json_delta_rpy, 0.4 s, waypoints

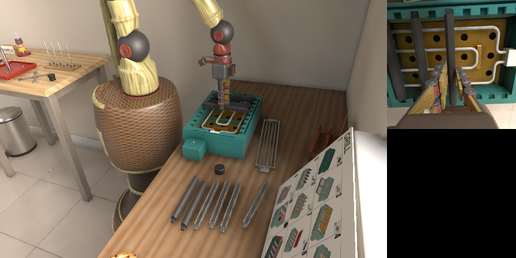R 302 -262 907, 0 0 -100, -69 -72 0, 15. Base. Camera -136 -1169 1458, 27 79 -55, 93 -36 -6

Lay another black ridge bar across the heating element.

{"arm": {"position": {"x": 0.6, "y": -0.8, "z": -8.4}, "rotation": {"roll": 0.2, "pitch": -0.4, "yaw": 0.5}, "grip": 0.06}, "base": {"forward": 0.1, "left": -0.1, "turn_left": 0.0}}
